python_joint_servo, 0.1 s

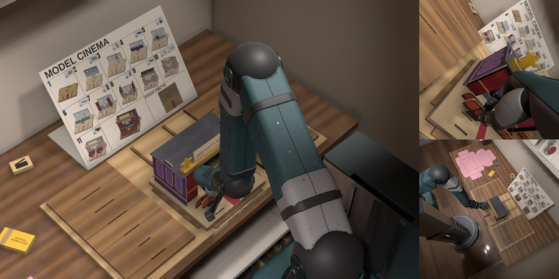R joints 109 55 124 -42 -22, -91 -453 80, -26 -6 -96, -2 -100 7, 0, tips 15 38 125, 17 51 125, 6 46 63. Torso joints 782. Base. Camera 598 322 1380, -45 -51 -73, -75 66 0
arm.servo_j([1.895, 0.957, 2.160, -0.729, -0.388])
arm.gripper.move(0.000)
arm.move_thumb(0.015, 0.038, 0.125)
arm.move_index(0.017, 0.051, 0.125)
arm.move_middle(0.006, 0.046, 0.063)
torso.move(0.782)
base.move(0.000, 0.000, 0.000)

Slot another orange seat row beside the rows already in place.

arm.servo_j([1.896, 0.978, 2.149, -0.741, -0.389])
arm.move_thumb(0.017, 0.049, 0.121)
arm.move_index(0.017, 0.048, 0.123)
arm.move_middle(0.007, 0.045, 0.063)
